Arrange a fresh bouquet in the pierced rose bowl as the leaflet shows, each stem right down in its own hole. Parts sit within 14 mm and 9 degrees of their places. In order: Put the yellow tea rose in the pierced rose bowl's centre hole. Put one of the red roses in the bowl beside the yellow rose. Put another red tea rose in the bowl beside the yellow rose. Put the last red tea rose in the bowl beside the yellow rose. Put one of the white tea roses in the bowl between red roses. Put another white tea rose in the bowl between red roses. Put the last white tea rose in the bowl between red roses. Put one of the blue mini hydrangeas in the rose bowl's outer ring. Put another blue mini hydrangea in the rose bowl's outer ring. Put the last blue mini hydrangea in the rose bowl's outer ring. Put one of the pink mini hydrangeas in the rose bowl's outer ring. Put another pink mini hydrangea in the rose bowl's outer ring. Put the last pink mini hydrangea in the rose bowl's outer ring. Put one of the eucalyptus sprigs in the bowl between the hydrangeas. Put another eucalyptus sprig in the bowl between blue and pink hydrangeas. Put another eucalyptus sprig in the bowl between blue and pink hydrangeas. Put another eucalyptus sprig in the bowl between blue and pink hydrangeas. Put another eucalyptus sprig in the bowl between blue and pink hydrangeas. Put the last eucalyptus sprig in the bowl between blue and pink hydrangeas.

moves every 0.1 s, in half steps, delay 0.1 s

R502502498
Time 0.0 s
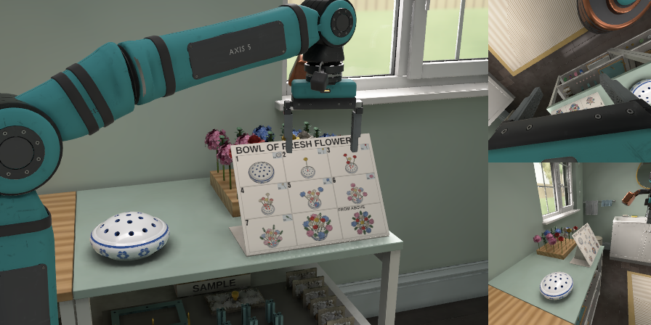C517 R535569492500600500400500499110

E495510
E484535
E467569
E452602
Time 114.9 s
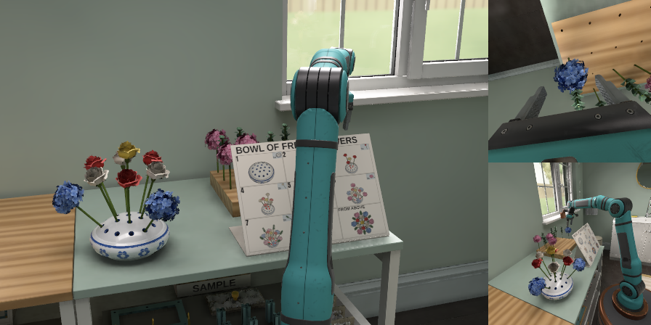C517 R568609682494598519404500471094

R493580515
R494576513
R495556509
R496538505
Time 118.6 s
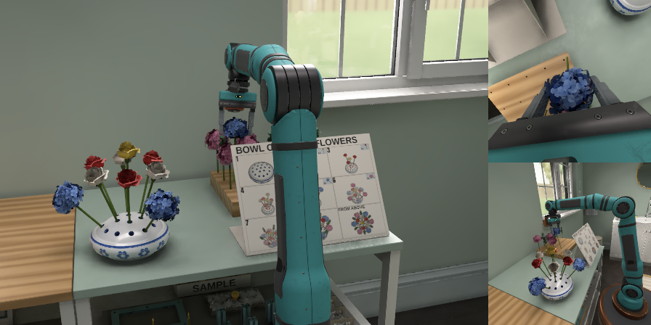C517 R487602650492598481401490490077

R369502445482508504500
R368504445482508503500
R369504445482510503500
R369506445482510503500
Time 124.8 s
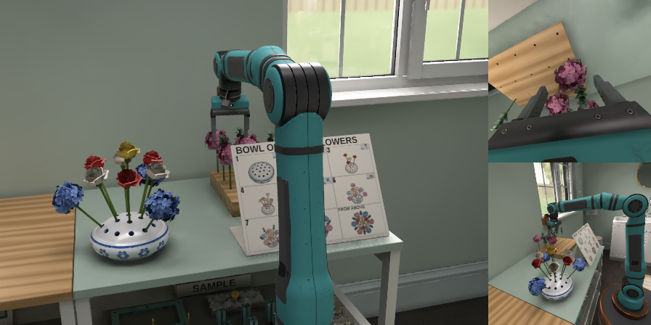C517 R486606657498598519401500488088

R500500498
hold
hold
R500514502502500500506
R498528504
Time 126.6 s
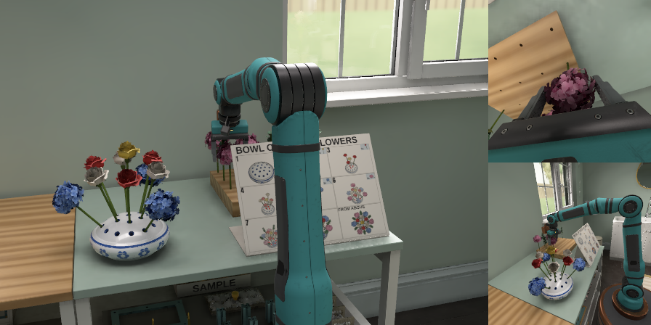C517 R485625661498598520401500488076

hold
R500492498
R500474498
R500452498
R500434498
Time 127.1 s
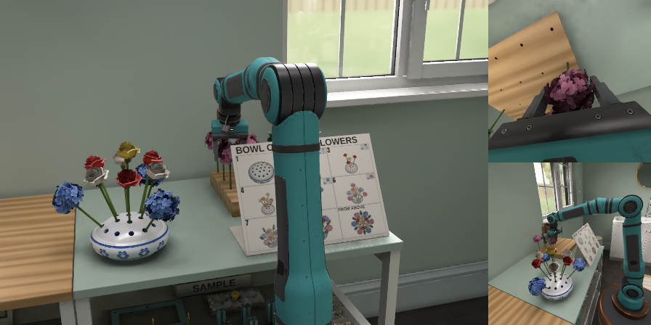C517 R485624661498598520401500488076

R499424492
R496418483
R489418460502500496500
R478424431505500495500
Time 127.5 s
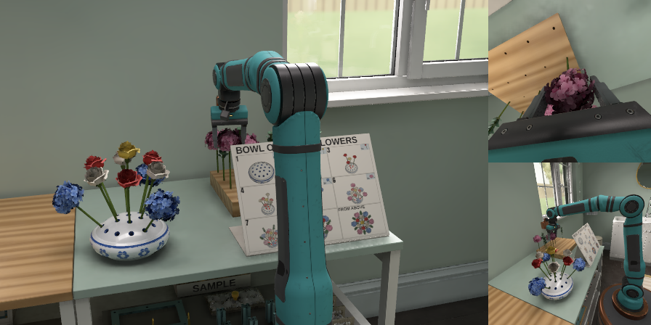C517 R485610660498598520401500488076

R467434403507500491500
R459446384509500491500
R456456376509502489500
R454462374509502489500
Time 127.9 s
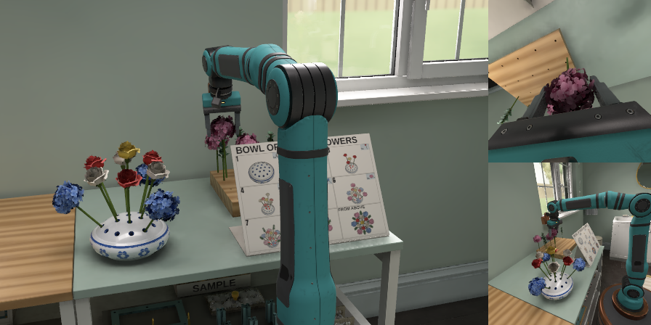C517 R479599644503597524401506488075

R454464372509502489500
R456466371509500491500
R455468369509500491500
R457468369509500491500
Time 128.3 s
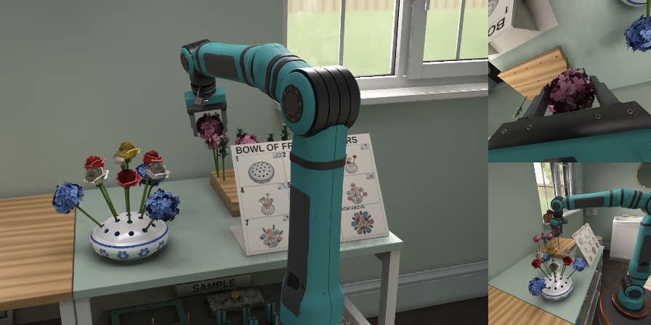C517 R471593623509595530401513490075

R455468371509500491500
R454468369509500491500
R454468369509500491500
R454468369509500491500
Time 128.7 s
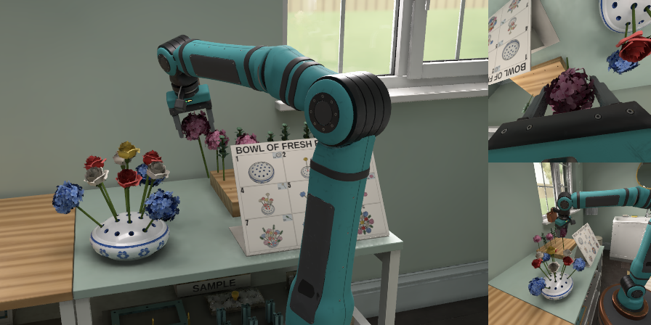C517 R464587601515592536402519491075

R453470369509500491500
R451470369509500493500
R450470370509500493500
R448472370508498495500
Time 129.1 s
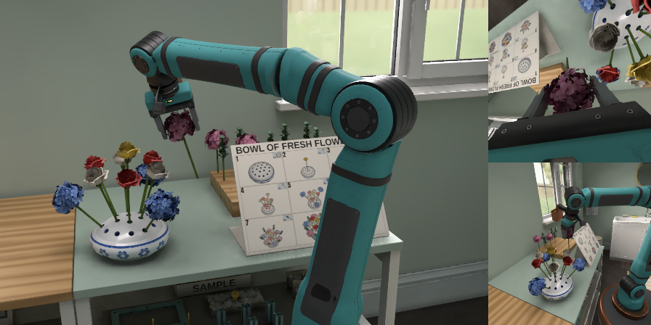C517 R456581579519589542403525493075

R441476373510498495500
R433478375510496495500
R424486380512496497500
R416496384512496499500
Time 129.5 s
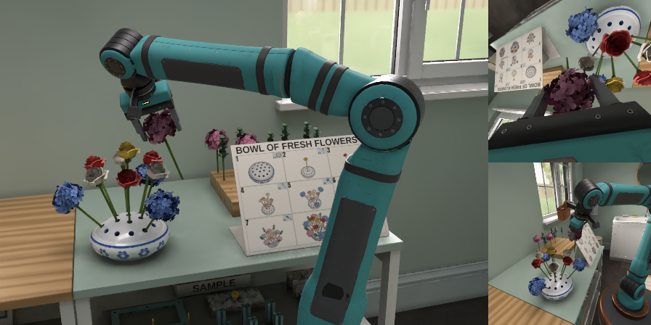C517 R446576558521585549404528493075

R412514391512494501500
R409538401512494503500
R408564419512492505500
R408588443514492505500
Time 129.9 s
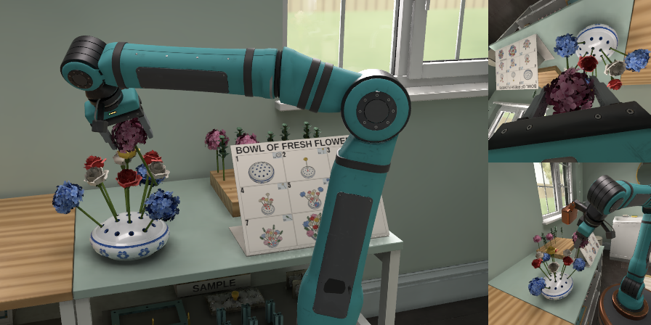C517 R431579540519580557404528492075

R408602468516490505500
R410612492518490506500
R423610511517490508500
R443602524516492506500
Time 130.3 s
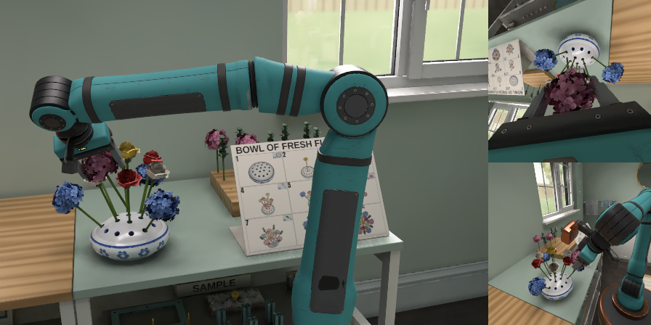C517 R416595535513574565404526490075

R469584529510494505500
R487562525
R498538518502498502500
hold
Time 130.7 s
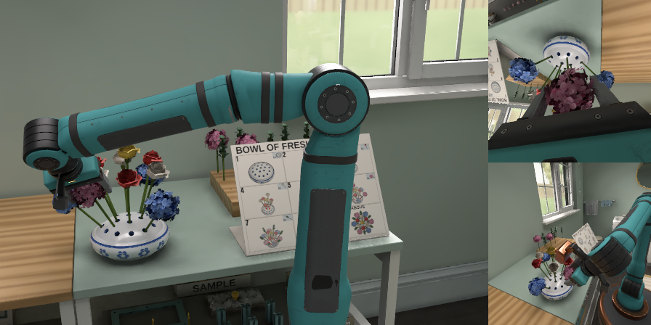C517 R410609540509571570404524488075

hold
R500502498
hold
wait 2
R503512504
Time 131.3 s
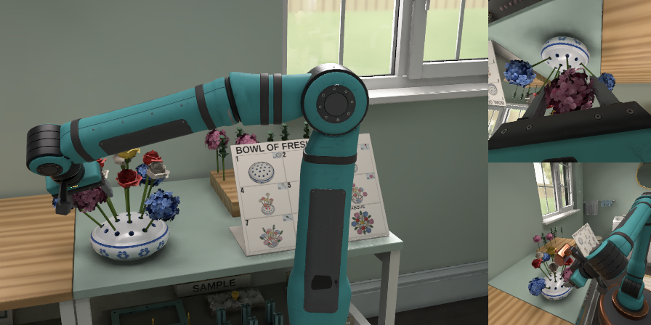C517 R410610541509571570404524488075

R506524513500498502500
R507532521
R507534523
R509538525
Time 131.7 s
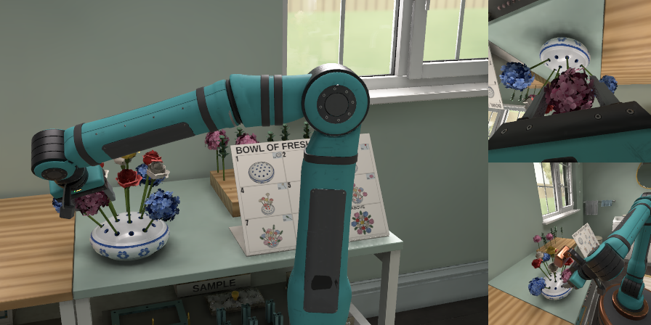C517 R411615544508571570404523487075

R509546527
R509544525
R507536523
R506526515
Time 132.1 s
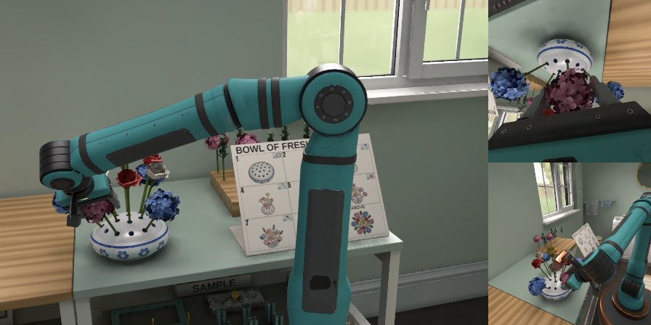C517 R412621548508571570404523487075

R505516509
hold
hold
hold
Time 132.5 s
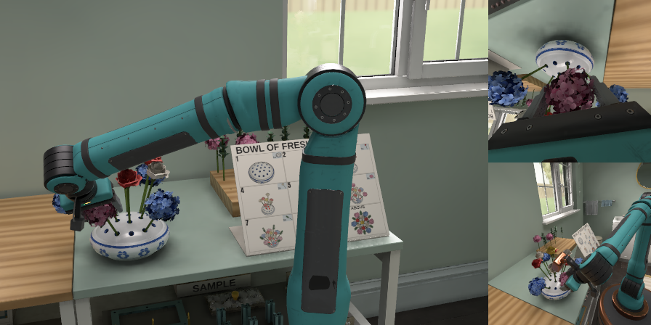C517 R412624550508571570404523487075

hold
R502502498500500500513
hold
hold
hold
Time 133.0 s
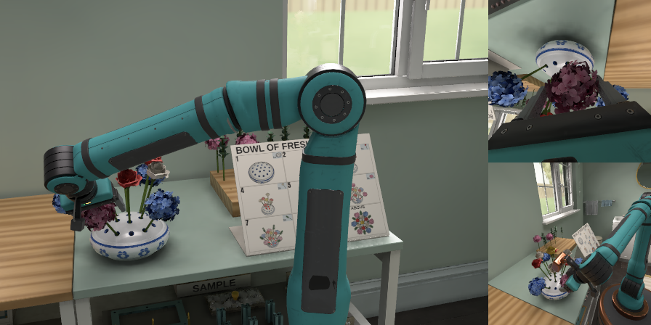C517 R412624550508571570404523487088

R501498496
R498488488
R495472477
R493450463
R492434453
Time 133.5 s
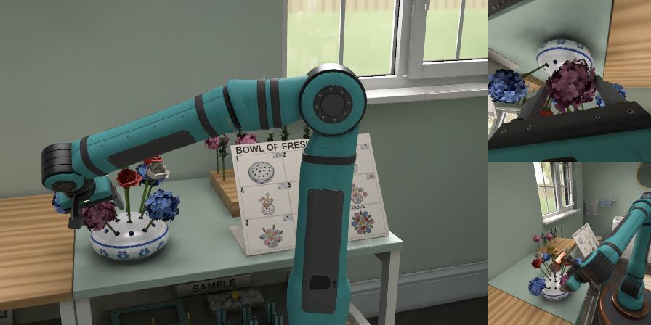C517 R411620548508571570404523487088

R500424458500498500500
R512418471498496500500
R532414500494492499500
R549412525492490501500
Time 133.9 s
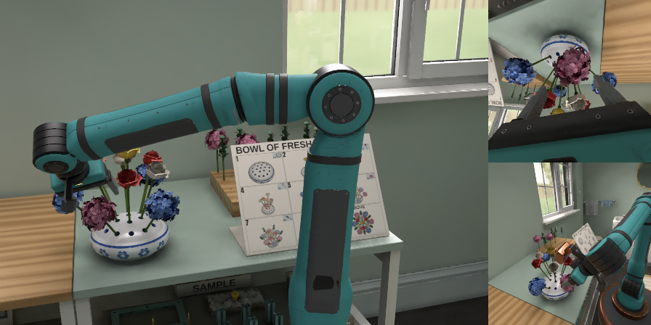C517 R412608542507571570404523486088

R563420552490486500500
R571428571489484502500
R575440585489484502500
R577448592491484502500
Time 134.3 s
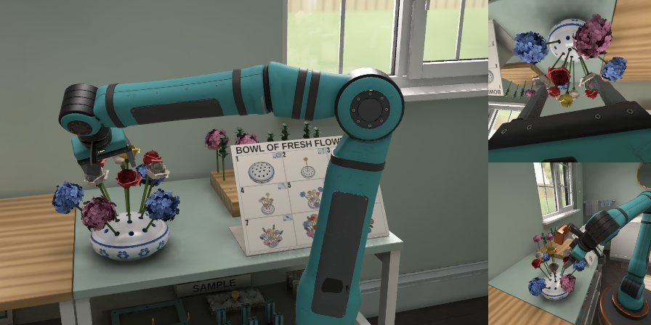C517 R424593554500576565406521475088

R578460595491482502500
R580470598491482502500
R580484602491482501500
R578492603490482498500
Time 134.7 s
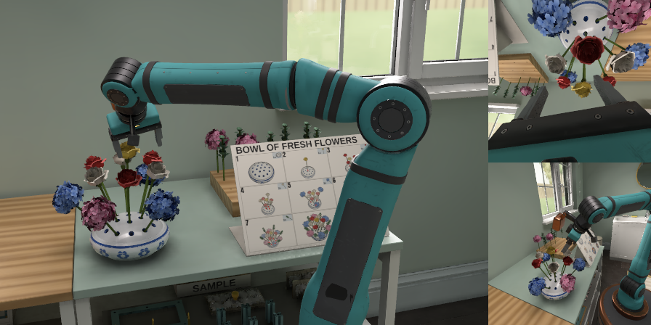C517 R437587571493580559409519464088

R577500606490482498500
R573504608492484499500
R572510611492484498500
R569512611492484498500
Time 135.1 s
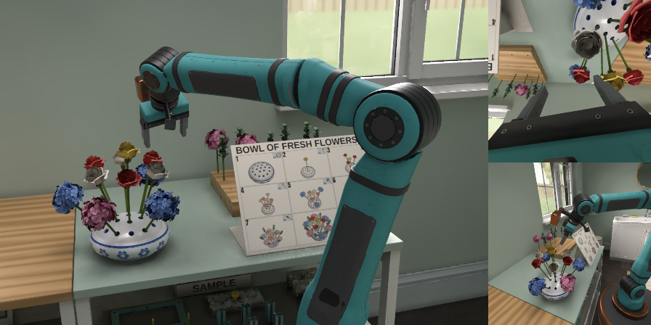C517 R448587587488584554413517454088

R568514614490484497500
R569514613491484499500
R568514615491484499500
R569516614491484499500
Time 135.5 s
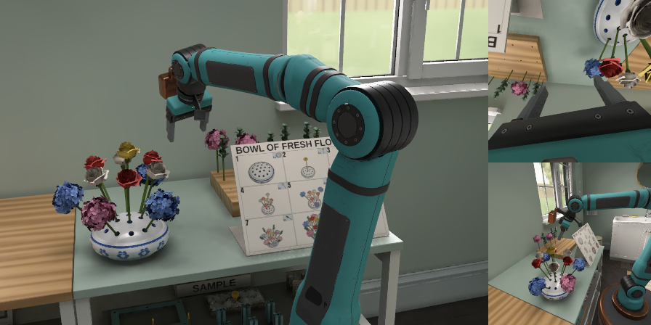C517 R461589609483587546419514444088

R567516614489486498500
R568516614490486497500
R567514612491484498500
R568514614491484498500
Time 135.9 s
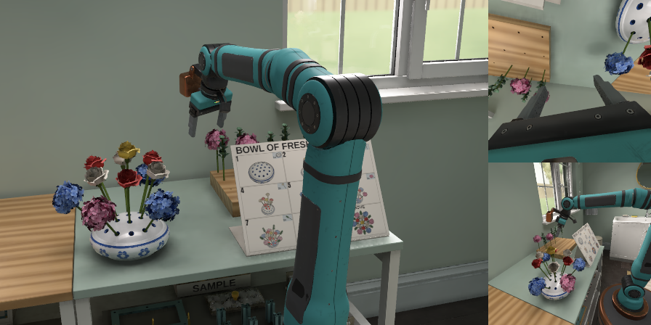C517 R471591626481590539424511437088

R569514614491484498500
R568514613491484498500
R568514611491484497500
R568514610492484497500
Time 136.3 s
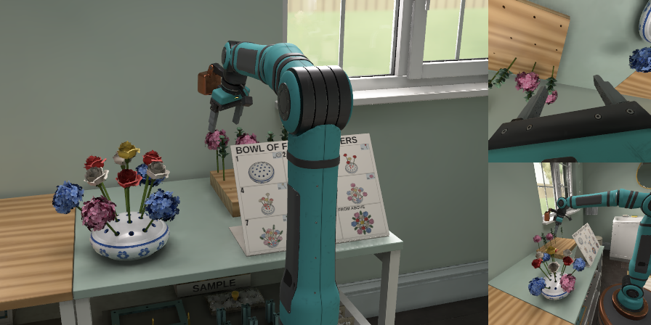C517 R484594648477592531431508428088

R568516612490484498500
R568518614490484498500
R565522613490484498500
R561526610490484498500
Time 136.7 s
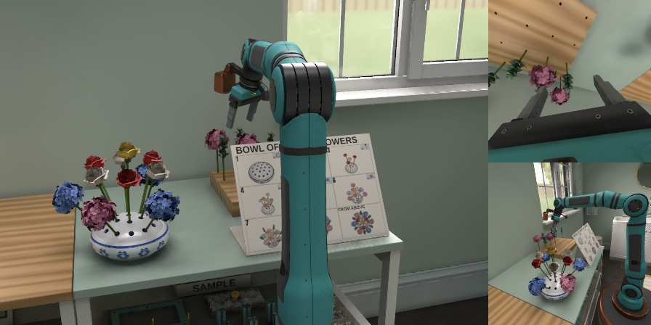C517 R496597668476594523439503421088

R551536599490486497500
R540544585493490498500
R524544559496494498500
R511536534499496498500
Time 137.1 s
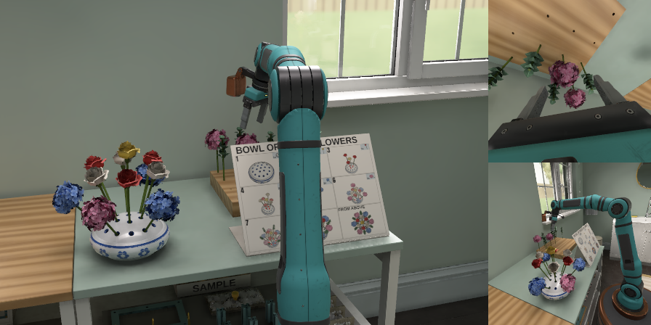C517 R503602683475595517444500417088

R502522513500498500500
hold
hold
hold
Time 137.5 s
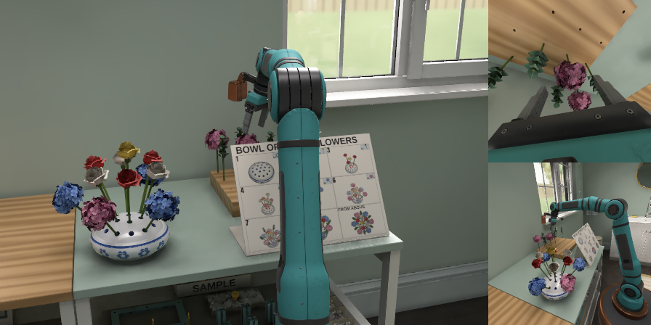C517 R504606686475596516445500416088

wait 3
R499500498
hold
hold
R494512499500500500506
R491528501
R483552506
R479570509
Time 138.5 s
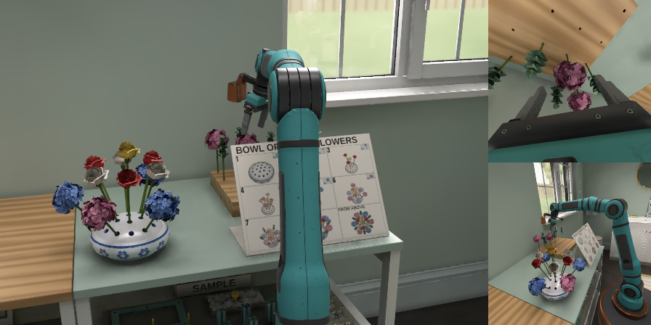C517 R503609686475596516445500416094

R476576511
R479574509
R486558507
R491542504
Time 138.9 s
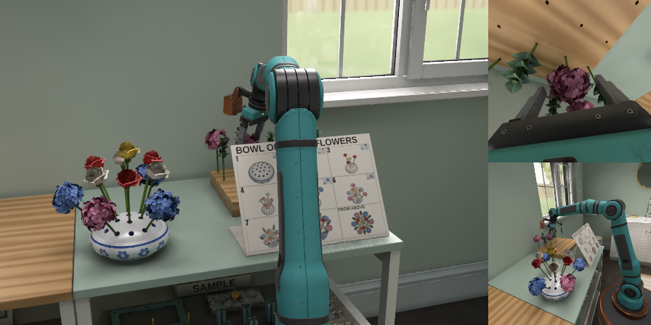C517 R499621689475596516445500416094

hold
R497508499
hold
hold
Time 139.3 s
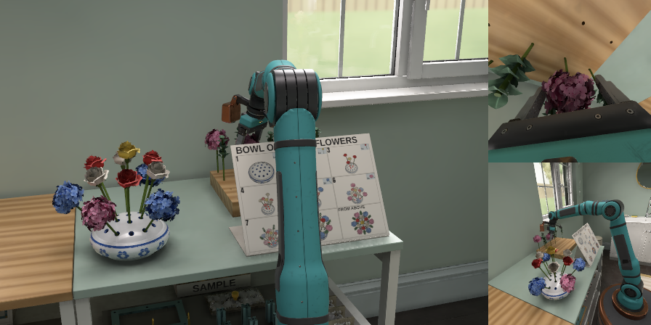C517 R498625689475596516445500416094

R501500497500500500479
hold
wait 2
R501490497
R501474497
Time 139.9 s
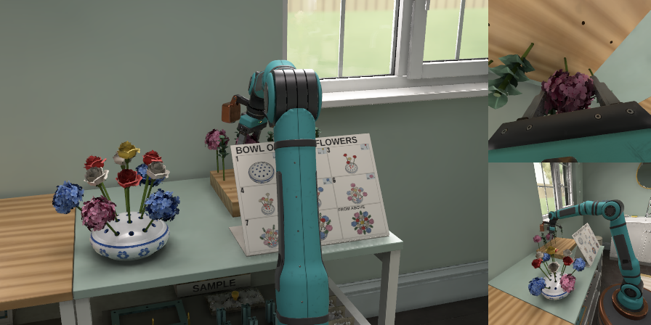C517 R498625689475596516445500416076

R501452497
R501436497
R497426495
R491422487499500498500
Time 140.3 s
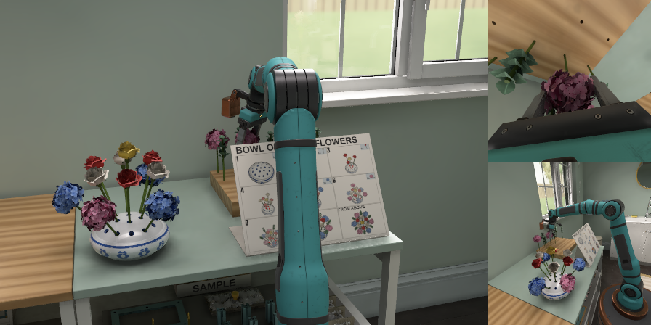C517 R498617689475596516445500416076

R476424470497502495500
R454432449493502493500
R429446429491504489500
R411462417488504486500
